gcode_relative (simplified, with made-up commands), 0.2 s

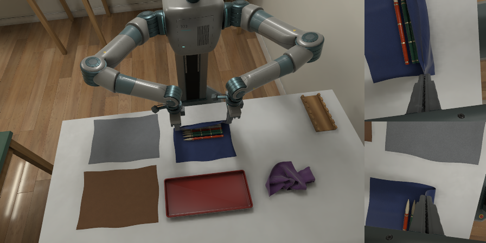R 566 -155 929, 0 0 -100, -100 2 0, 2. L 569 109 934, 0 0 -100, -100 2 0, 2. Base. Camera 1136 -133 1934, -51 1 -86, 11 99 -6

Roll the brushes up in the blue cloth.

T1 G91 G1 X-11.6 Y-0.2 Z4.7 A0.0 B0.0 C0.0 S1.4
T2 G91 G1 X-12.1 Y0.3 Z4.9 A0.0 B0.0 C0.0 S1.1
